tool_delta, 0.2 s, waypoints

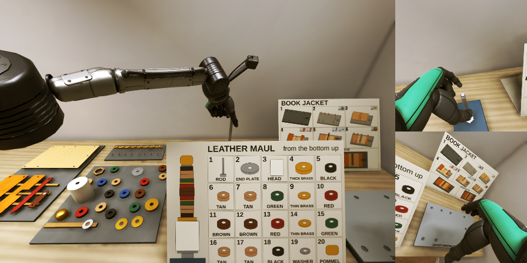R 446 212 190, 0 100 0, 33 0 95, 96, tips 15 -12 123, 21 106 124, 4 106 125, -13 107 122, -28 104 102. L 115 224 485, 46 88 10, 22 0 -98, 36, tips 15 -12 124, 15 -82 125, 7 -43 74, -10 -40 66, -21 -39 60. Base. Camera 464, 0 49 87, 100 1 0

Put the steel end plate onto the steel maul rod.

L496501495500500500499t500500500i500500500m500500500r500500500l500500500 B500500500
